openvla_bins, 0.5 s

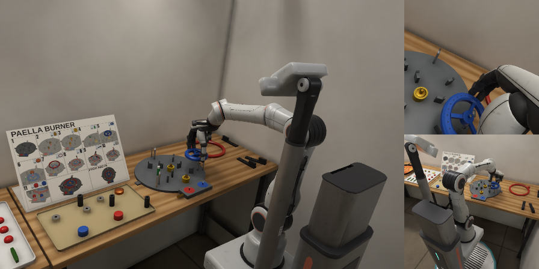R -24 85 1468, -12 91 39, -42 -40 81, 106, tips 22 3 176, 34 131 178, 8 130 178, -15 60 80, -31 59 72. Base. Camera 760, 12 -91 -39

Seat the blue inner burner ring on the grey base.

78 127 115 121 193 156 171 128 128 128 128 128 128 128 128 128 128 128 128 128 128 128 128 128 128
